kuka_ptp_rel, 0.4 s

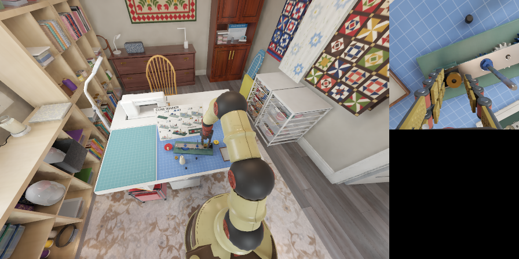R joints 8 26 38 85 -1 32 -150, 597 -81 85, -1 -1 -100, 61 79 -1, 35. Torso joints 255. Camera 53 169 988, 61 -18 -77, -28 -96 0

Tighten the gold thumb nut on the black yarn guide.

PTP_REL {A1 -0.08, A2 -0.01, A3 -0.04, A4 -0.01, A5 -0.06, A6 0.13, A7 -0.12}
GRIP(21.2)
